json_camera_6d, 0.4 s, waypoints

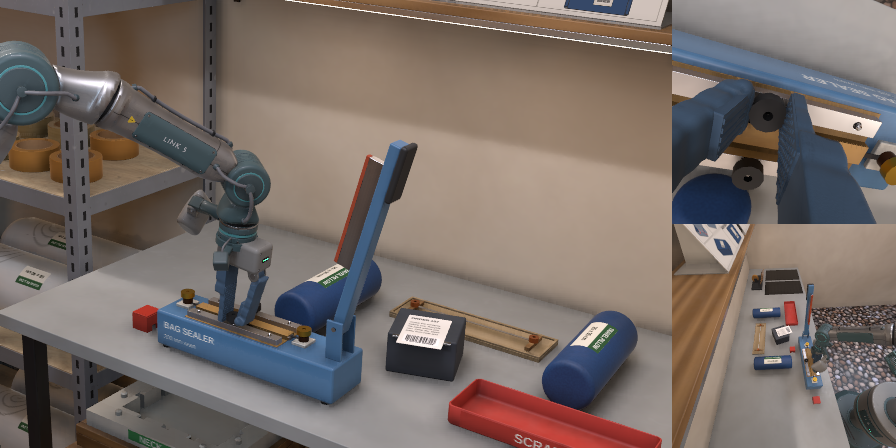R -182 152 1770, -14 91 40, -84 -32 44, 22. Base. Camera 854, 4 -94 -34
{"arm": {"position": [-0.182, 0.152, 1.770], "rotation": [-0.524, 0.274, -0.806, -0.840, -0.322, 0.436], "gripper": 0.022}, "base": [0.000, 0.000, 0.000]}

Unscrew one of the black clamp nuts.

{"arm": {"position": [-0.184, 0.154, 1.760], "rotation": [0.365, 0.338, -0.868, -0.917, -0.032, -0.398], "gripper": 0.000}, "base": [0.000, 0.000, 0.000]}
